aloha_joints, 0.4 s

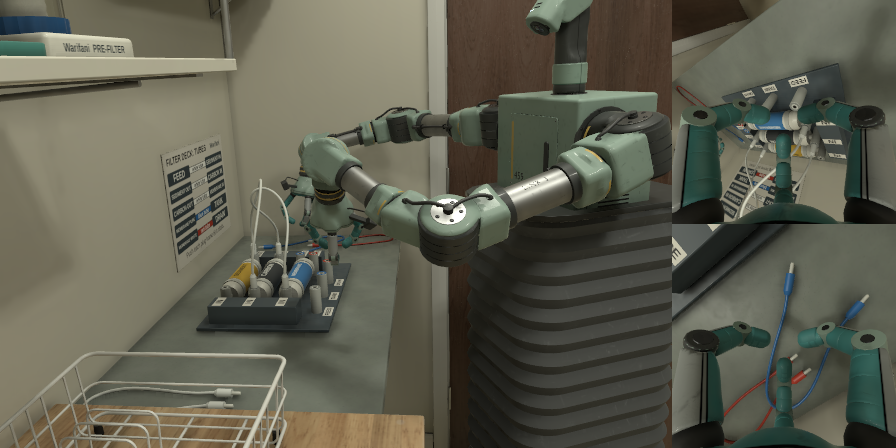R joints 84 76 -96 61 129 -77 91, 480 -637 92, 27 13 -95, 5 -99 -12, 32, tips 0 -24 133, 21 12 133, -21 12 133. L joints 72 5 -60 79 -136 114 103, 504 -104 174, -13 -41 -90, 28 86 -43, 32, tips 0 24 133, 21 -13 132, -21 -13 133. Torso joints 446. Base. Camera 777 1004 552, -23 -93 -27, -96 26 -6
[1.259, 0.079, -1.045, 1.382, -2.372, 1.998, 1.792, 0.23, 0.000, 0.024, 0.133, 0.021, -0.013, 0.132, -0.021, -0.013, 0.133, 1.458, 1.328, -1.680, 1.071, 2.243, -1.338, 1.583, 0.23, 0.000, -0.024, 0.133, 0.021, 0.012, 0.133, -0.021, 0.012, 0.133, 0.446, 0.000, 0.000, 0.000]

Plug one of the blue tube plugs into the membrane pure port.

[1.263, 0.078, -1.044, 1.382, -2.370, 2.001, 1.792, 0.23, 0.000, 0.024, 0.133, 0.021, -0.012, 0.132, -0.021, -0.012, 0.133, 1.499, 1.299, -1.765, 1.040, 2.287, -1.232, 1.872, 0.23, 0.000, -0.025, 0.132, 0.021, 0.012, 0.133, -0.020, 0.012, 0.133, 0.444, 0.000, 0.000, 0.000]
